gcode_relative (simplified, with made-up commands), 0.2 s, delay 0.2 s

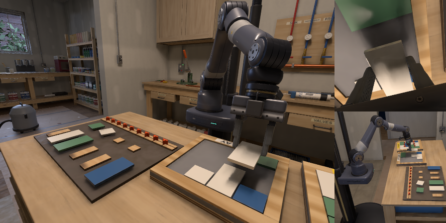R 547 341 98, 20 0 -98, -1 100 0, 54. Base. Camera 968 419 290, -75 -61 -27, -63 77 2

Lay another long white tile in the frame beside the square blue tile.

G91 G1 X-2.6 Y5.3 Z-2.5 A0.0 B0.0 C0.0 S44.7
